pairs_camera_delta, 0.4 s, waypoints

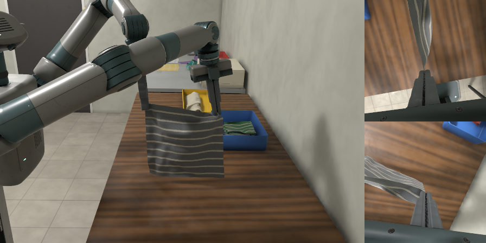R 115 -35 1158, 17 92 36, 97 -23 13, 2. L -124 -52 1157, 8 93 37, -3 37 -93, 2. Base. Camera 676, 2 -93 -37

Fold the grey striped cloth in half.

R: position x=+1 y=+43 z=+12 rotation rx=+0.4 ry=+2.6 rz=+1.9 grip=-2 | L: position x=-2 y=+31 z=-1 rotation rx=-0.1 ry=-0.1 rz=-0.2 grip=-1
